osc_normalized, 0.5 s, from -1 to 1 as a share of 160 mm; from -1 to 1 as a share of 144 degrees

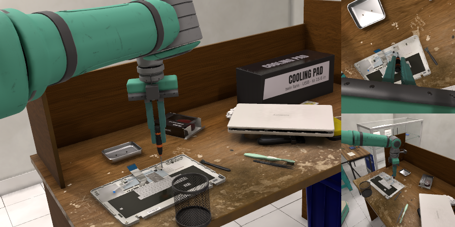R 811 9 854, -2 -1 -100, 27 -96 0, 14. Camera -182 -339 1323, 89 28 -36, 26 -96 -9

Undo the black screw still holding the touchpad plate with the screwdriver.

[-0.015, -0.027, 0.001, 0.001, 0.000, -0.428, 0.91]
